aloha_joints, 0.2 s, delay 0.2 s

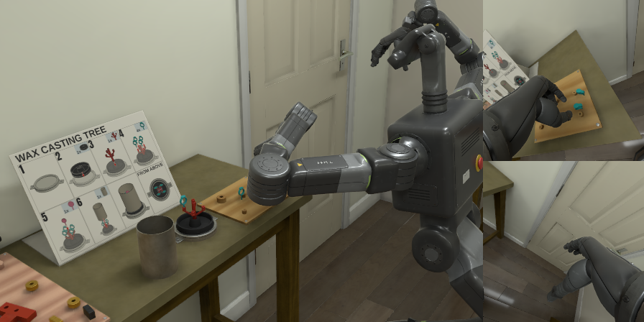R joints 155 79 -91 115 -79 105 -143, 346 -367 281, 0 0 -100, 100 0 0, 96, tips 15 -12 123, 21 106 124, 4 106 125, -13 107 122, -28 104 102. L joints 103 57 -81 131 64 -93 80, 448 204 68, 0 1 -100, -99 -15 0, 11, tips 15 -28 125, 16 -65 125, 6 -43 74, -10 -40 66, -22 -39 59. Torso joints 193. Base. Camera -438 1416 787, 58 -70 -41, -78 -62 -4
[1.806, 0.996, -1.415, 2.293, 1.112, -1.622, 1.401, 0.11, 0.015, -0.028, 0.125, 0.016, -0.065, 0.125, 0.006, -0.043, 0.074, -0.010, -0.040, 0.066, -0.022, -0.039, 0.059, 2.712, 1.387, -1.588, 2.010, -1.370, 1.836, -2.492, 1.00, 0.015, -0.012, 0.123, 0.021, 0.106, 0.124, 0.004, 0.106, 0.125, -0.013, 0.107, 0.122, -0.028, 0.104, 0.102, 0.193, 0.000, 0.000, 0.000]

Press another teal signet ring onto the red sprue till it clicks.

[1.797, 0.943, -1.419, 2.302, 1.101, -1.649, 1.456, 0.11, 0.016, -0.028, 0.125, 0.015, -0.066, 0.125, 0.006, -0.043, 0.074, -0.010, -0.040, 0.065, -0.021, -0.040, 0.059, 2.711, 1.389, -1.589, 2.011, -1.371, 1.834, -2.492, 1.00, 0.015, -0.012, 0.123, 0.021, 0.106, 0.124, 0.004, 0.106, 0.125, -0.013, 0.107, 0.122, -0.028, 0.104, 0.102, 0.193, 0.000, 0.000, 0.000]
